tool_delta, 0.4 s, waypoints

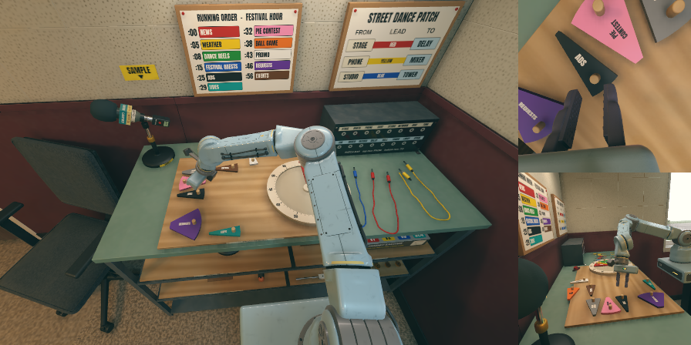R -227 616 574, -39 91 17, 41 1 91, 28. Camera 702, 0 71 71, 100 0 0

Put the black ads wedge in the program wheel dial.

R501498518500501502500
